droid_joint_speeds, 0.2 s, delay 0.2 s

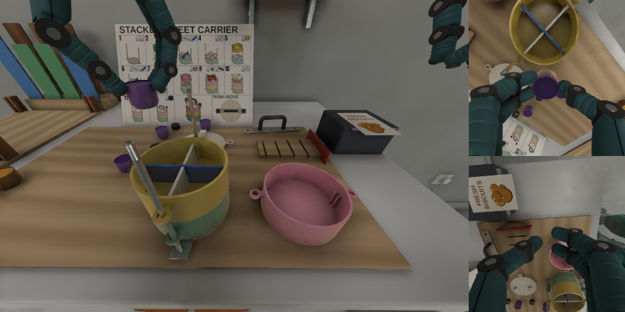R joints 95 78 -73 115 104 -89 -121, 403 -249 223, 1 0 -100, -100 2 -1, 10, tips 0 -14 146, 12 14 147, -12 13 147. L joints 92 55 -68 114 -82 92 -151, 394 114 194, 0 0 -100, -65 76 0, 25, tips 0 22 145, 12 -20 146, -12 -22 147. Torso joints 483. Base. Head 0 37. Camera 195 0 233, 80 0 -60, 0 -100 0

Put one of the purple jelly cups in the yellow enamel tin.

[0.00, 0.00, 0.00, 0.00, 0.00, 0.00, 0.00, 0.92, 0.000, 0.000, 0.000, 0.000, 0.000, 0.000, 0.000, 0.000, 0.000, -0.20, -0.15, -0.16, 0.11, -0.32, -0.16, -0.07, 0.92, 0.000, 0.000, 0.000, 0.000, 0.000, 0.000, 0.000, 0.000, 0.000, 0.000, 0.000, 0.000, 0.00, 0.00, 0.00]
